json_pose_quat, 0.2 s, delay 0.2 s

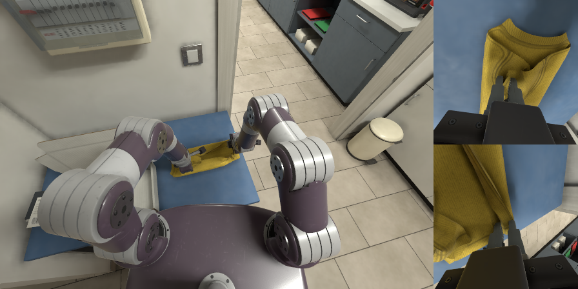R 527 -82 22, 56 13 -82, 79 21 58, 13. L 394 133 24, 25 -5 -97, 94 26 23, 12. Base. Head 0 58. Camera 11 0 826, 53 0 -85, 0 -100 0
{"right": {"position": [0.527, -0.082, 0.022], "rotation": [0.191, 0.583, 0.754, 0.235], "gripper": 0.013}, "left": {"position": [0.394, 0.133, 0.024], "rotation": [0.115, 0.606, 0.785, 0.060], "gripper": 0.012}, "base": [0.000, 0.000, 0.000], "head": [0.000, 1.012]}

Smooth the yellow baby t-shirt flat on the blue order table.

{"right": {"position": [0.518, -0.085, 0.025], "rotation": [0.189, 0.583, 0.755, 0.234], "gripper": 0.022}, "left": {"position": [0.386, 0.131, 0.027], "gripper": 0.026}, "base": [0.000, 0.000, -0.001]}
